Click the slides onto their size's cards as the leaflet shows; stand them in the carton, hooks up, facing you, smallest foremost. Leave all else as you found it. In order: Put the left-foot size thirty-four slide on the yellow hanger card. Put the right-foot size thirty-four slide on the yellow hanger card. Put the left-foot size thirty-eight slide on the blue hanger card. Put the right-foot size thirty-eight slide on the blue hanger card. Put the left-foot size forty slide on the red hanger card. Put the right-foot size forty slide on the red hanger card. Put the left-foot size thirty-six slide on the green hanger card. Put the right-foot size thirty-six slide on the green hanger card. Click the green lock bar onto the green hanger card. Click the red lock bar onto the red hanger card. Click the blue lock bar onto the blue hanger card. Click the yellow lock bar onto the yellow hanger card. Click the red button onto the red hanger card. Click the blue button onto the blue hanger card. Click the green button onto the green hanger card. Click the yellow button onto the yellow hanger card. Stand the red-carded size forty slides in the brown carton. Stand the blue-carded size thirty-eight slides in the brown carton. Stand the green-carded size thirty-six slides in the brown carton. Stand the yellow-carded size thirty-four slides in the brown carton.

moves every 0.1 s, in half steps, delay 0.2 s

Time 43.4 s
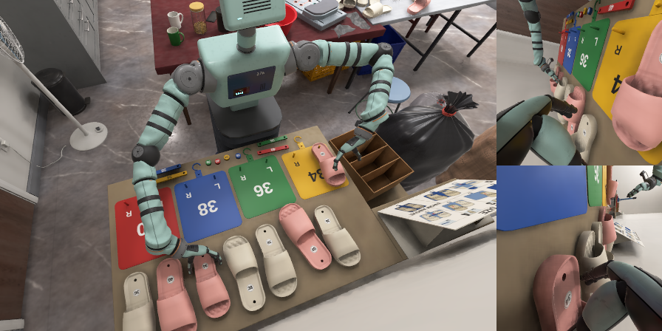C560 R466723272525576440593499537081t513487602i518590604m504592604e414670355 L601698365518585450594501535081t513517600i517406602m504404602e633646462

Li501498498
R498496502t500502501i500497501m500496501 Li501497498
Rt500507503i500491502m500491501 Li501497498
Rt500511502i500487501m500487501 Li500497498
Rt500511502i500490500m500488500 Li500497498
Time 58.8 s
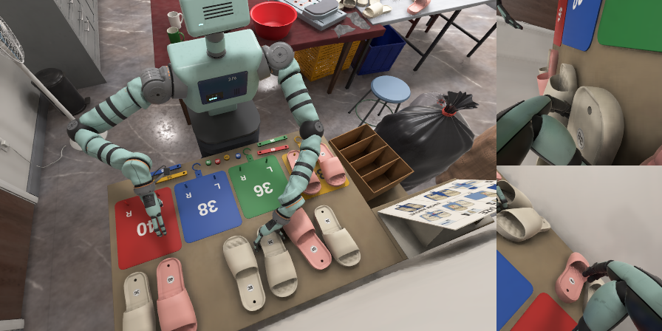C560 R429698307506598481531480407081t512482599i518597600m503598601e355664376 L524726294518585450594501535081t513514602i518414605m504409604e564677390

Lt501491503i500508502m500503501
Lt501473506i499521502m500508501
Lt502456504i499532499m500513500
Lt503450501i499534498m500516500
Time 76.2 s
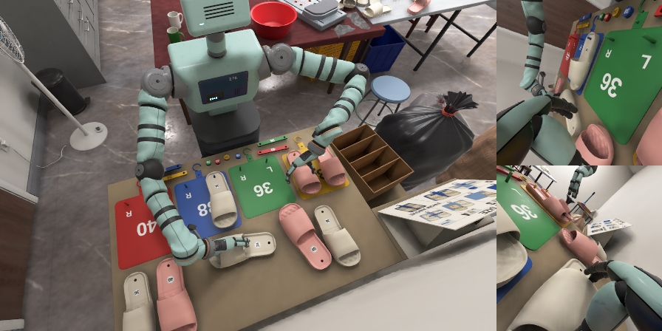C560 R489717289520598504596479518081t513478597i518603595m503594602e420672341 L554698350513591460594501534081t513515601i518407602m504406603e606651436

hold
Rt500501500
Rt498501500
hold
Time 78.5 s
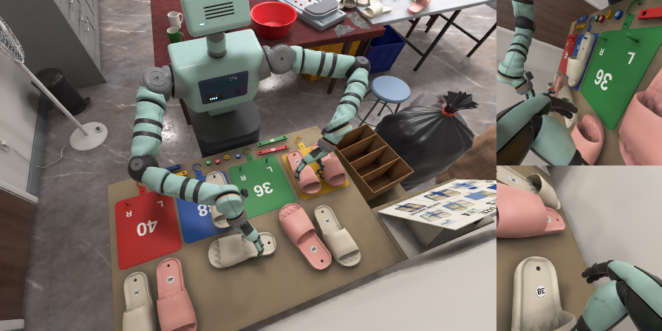C560 R505705291490599488568497427081t513483600i518595601m504596602e422660337 L563698353513591460594501534081t513515601i518407602m504406603e607648443

R525506506494550513500
R523516506496548511500
R517534505497534509500
R507546505497518507500
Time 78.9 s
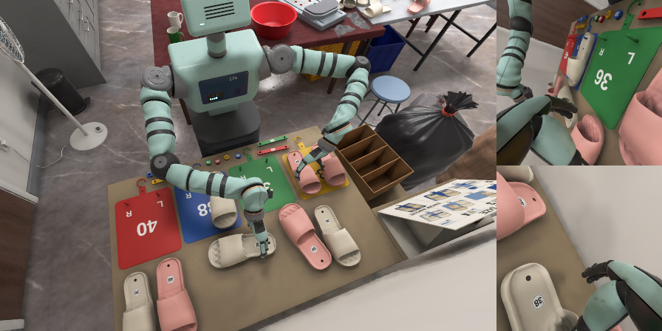C560 R511706292477597490536499407081t513483600i518595601m504596602e440659339 L563698354513591460594501534081t513515601i518407602m504406603e607648443

R499530504498508502500
hold
hold
hold
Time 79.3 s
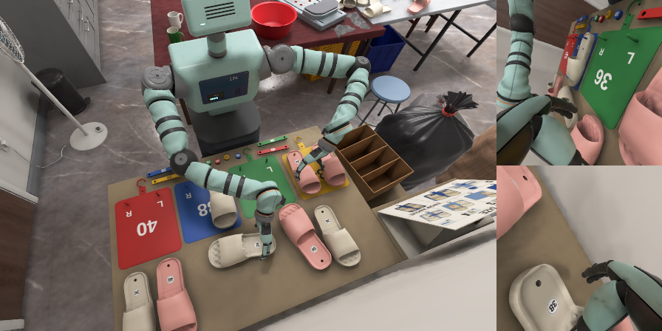C560 R514713293471595493519498402081t513483600i518595601m504596602e451662344 L563698354513591460594501534081t513515601i518407602m504406603e607648443

R498498502
Re505516507
R498496502e507534515
Re507542519
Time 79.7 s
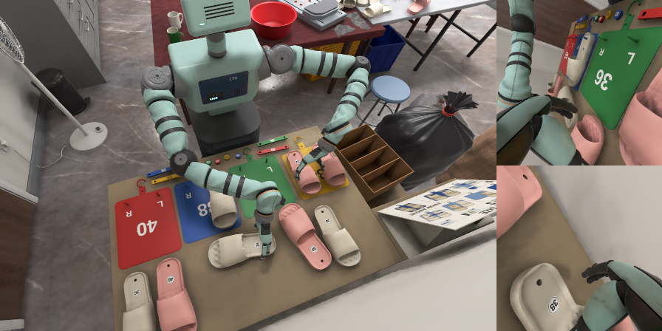C560 R514714293471595493519498402081t513483600i518595601m504596602e451662344 L563698354513591460594501534081t513515601i518407602m504406603e607648443

Re510542523
Re512540524
R496498503e512528520
hold
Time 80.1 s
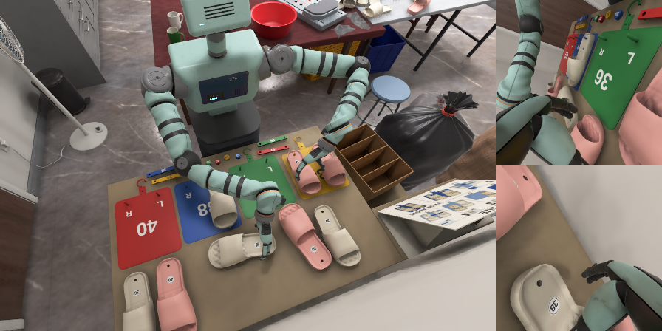C560 R514713293471596493519499402081t513483600i518595601m504596602e452671347 L563698354513591460594501534081t513515601i518407602m504406603e607648443

hold
hold
R489524498500502500500
R482550493
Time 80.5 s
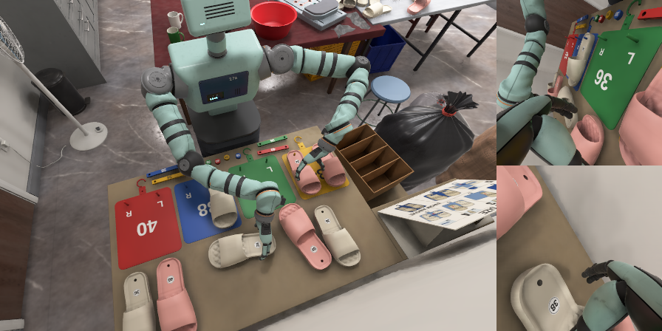C560 R514714293471595493519499402081t513483600i518595601m504596602e453674350 L563698354513591460594501534081t513515601i518407602m504406603e607648443

R487554494
R494544499
R496522503
R496504503
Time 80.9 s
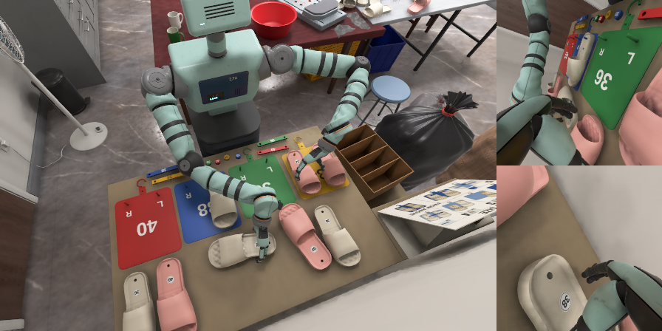C560 R512723292471595493518499402081t513483600i518595601m504596602e452677351 L563698354513591460594501534081t513515601i518407602m504406603e607648443

hold
Rt500502502i500497502m500497502
Rt500508504i500492504m500491503
Rt500513504i500488504m500488503
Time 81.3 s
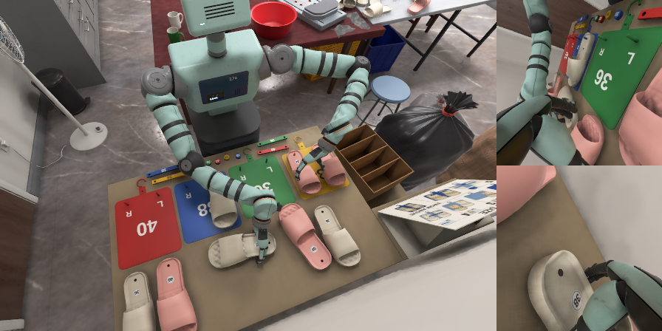C560 R512726292471595493518499402081t513483600i518595601m504596602e453678351 L563698354513591460594501534081t513515601i518407602m504406603e607648443

Rt500515503i500487503m500488502
Rt500503501i500499500m500490501
Rt500507502i500498501m500494500
Rt500525504i500488504m500489501
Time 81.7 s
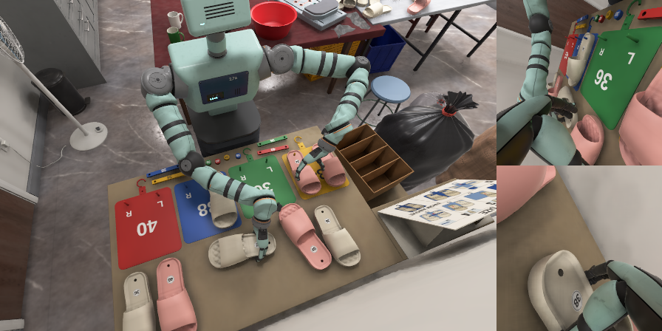C560 R512726292471595493518499402081t513492603i518586604m504586605e453678351 L563698354513591460594501534081t513515601i518407602m504406603e607648443

Rt501544501i499475504m500484500
Rt502549499i499471503m500482500
Rt502550498i499467503m500479499
hold
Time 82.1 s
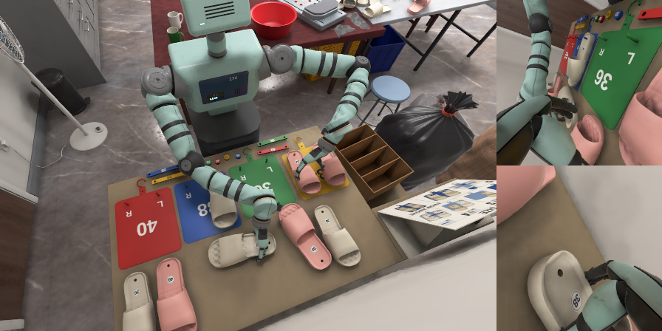C560 R512726292471595493518498402081t513492604i518587605m504586605e453678351 L563698354513591460594501534081t513515601i518407602m504406603e607648443

hold
R496468501
R496434501
R495410505500498500500
R490402510500494500500e485480482
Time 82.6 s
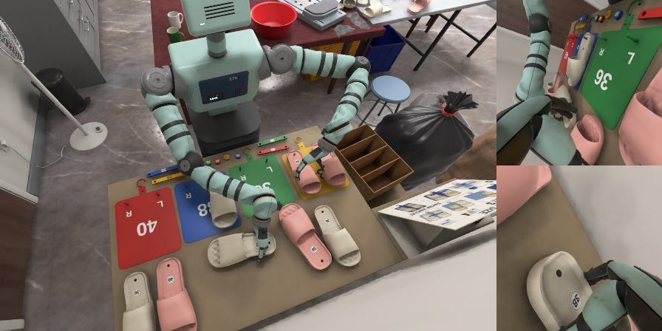C560 R511721291471596493518498402081t513492604i517586605m503586605e452677351 L563698353513591460594501534081t513515601i518407602m504406603e607648443

R471420521500482502500e458498481
R455446532500470502500e432520484
R446472536500466502500e421530490
R446490538500466502500e420528496
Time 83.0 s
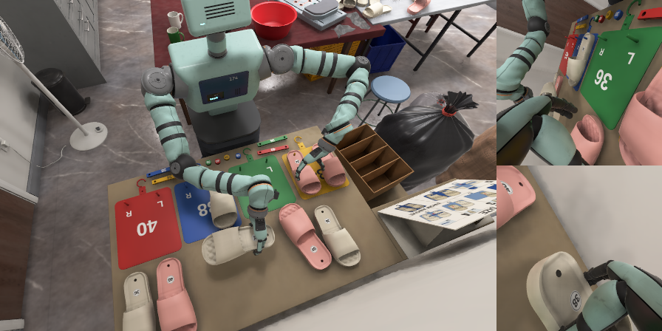C560 R508704295472596490528498404081t513492604i517586605m503586605e446676347 L563698354513591460594501534081t513515601i518407602m504406603e607648443

R446496538500464502500
R446498538500464502500
R446498538502464502500
R448498538502464502500
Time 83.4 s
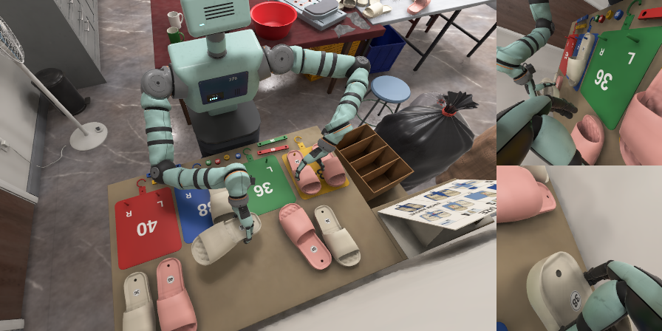C560 R496702302476595482553497415081t513492604i517586605m503586605e428682346 L563698354513591460594501534081t513515601i518407602m504406603e607648443

R446498538500464500500
R446500538500464500500
R446498538502464502500
R446498538502464502500
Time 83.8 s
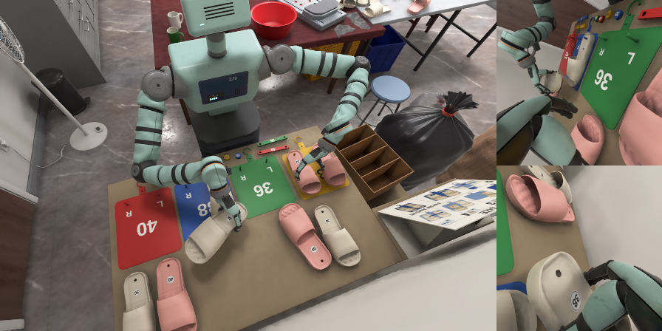C560 R485702310481595475574497433081t513492604i517586605m503586605e409685348 L563698354513591460594501534081t513515601i518407602m504406603e607648443

R446498538500464500500
R446498536500464500500
R448498536500464502500
R448498538500464502500
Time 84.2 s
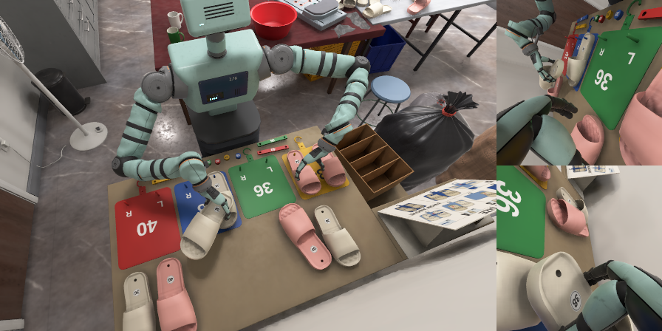C560 R474702318488595471590497456081t513492604i517586605m503586605e391684353 L563698354513591460594501534081t513515601i518407602m504406603e607648443

R446498538502464500500
R446498536502464500500
R448498536500464500500
R448498536500464500500e445474544
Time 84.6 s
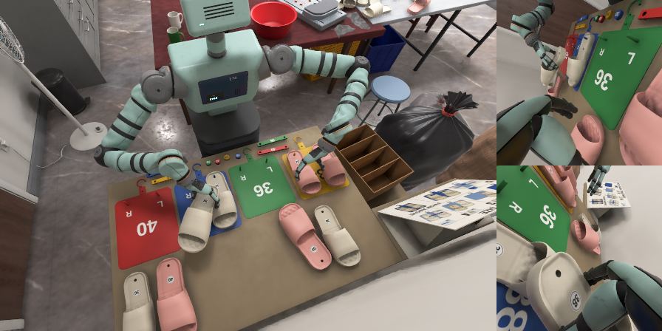C560 R462702326496595469598498482081t513492604i517586605m503586605e375679361 L563698354513591460594501534081t513515601i518407602m504406603e607648443

R448498536500464500500e449474546
R448498536500464500500e453470545
R446498536500464502500t501549498i499469503e459470544
R448504536500464502500
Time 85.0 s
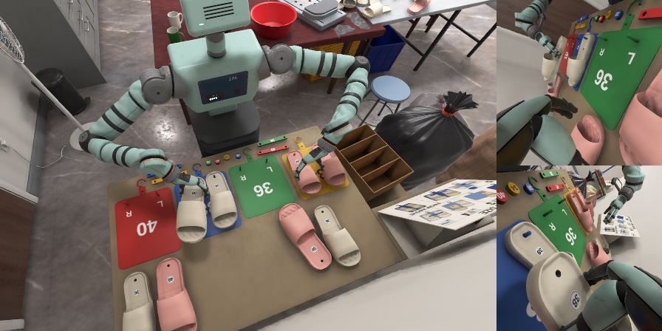C560 R451702333505595468600498509081t513492604i517586605m503586605e362673371 L563698354513591460594501534081t513515601i518407602m504406603e607648443

R458530528500472500500
R471554519500482500500
R486552511500490500500
R495538505
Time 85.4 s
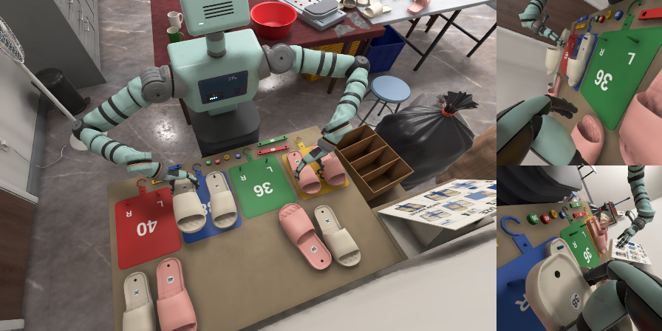C560 R442707340512595470595498532081t512492604i517587605m503585605e355669381 L563698354513591460594501534081t513515601i518407602m504406603e607648443

R498518502
hold
hold
R500496500511502504500
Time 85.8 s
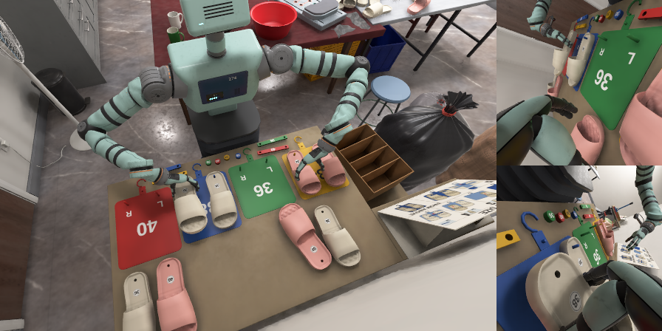C560 R440714340513595471594498535081t512492604i517587605m503585605e355674385 L563698353513591460594501534081t513515601i518407602m504406603e607648443

R502494498521504506500
R502494498515502505500
hold
R500496502500500500500
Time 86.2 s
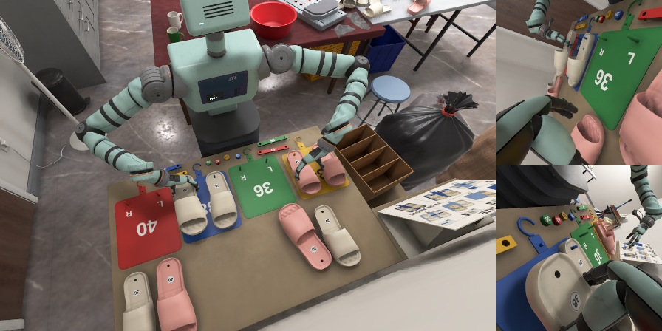C560 R441714340509597480594498533081t512492604i517587605m503585605e356672381 L563698354513591460594501534081t513515601i518407602m504406603e607648443

hold
hold
R498502502
R500508502
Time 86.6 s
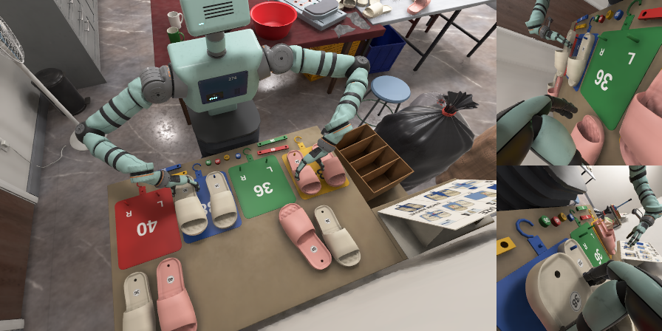C560 R441714340509598481594498533081t512492604i517587605m503585605e356672380 L563698354513591460594501534081t513515601i518407602m504406603e607648443

R500510502
R500510502
hold
hold
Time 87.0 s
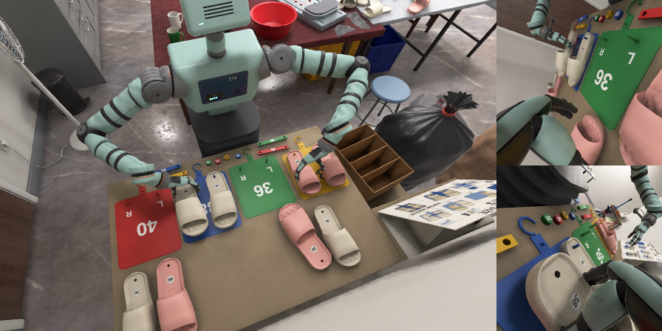C560 R441716340509598481594498533081t512492604i517587605m503585605e356673380 L563698353513591460594501534081t513515601i518407602m504406603e607648443

hold
R498498502
R498500502
R500516502
R500532502
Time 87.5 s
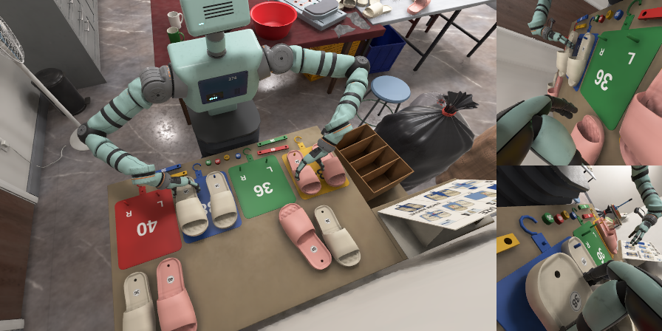C560 R441717340509598481594498533081t512492604i517587605m503585605e357674381 L563698353513591460594501534081t513515601i518407602m504406603e607648443

R500536502
R498532502
R499526504
R498526502
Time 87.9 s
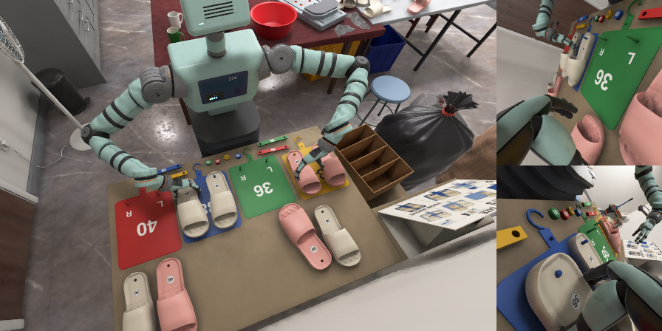C560 R441723340509598481594498533081t512492604i517587605m503585605e358678382 L563698354513591460594501534081t513515601i518407602m504406603e607648443

R498526500e509524506
hold
R500514500
R500502500
